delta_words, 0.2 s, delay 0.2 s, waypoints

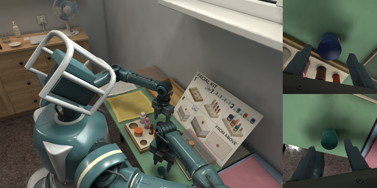R 94 742 509, 0 100 0, 82 0 -58, 51. L 113 745 785, 0 100 0, 70 1 -72, 66. Base. Camera 823, 0 59 81, 100 -1 0

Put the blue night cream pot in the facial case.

R right 0 L down 16 B499500500
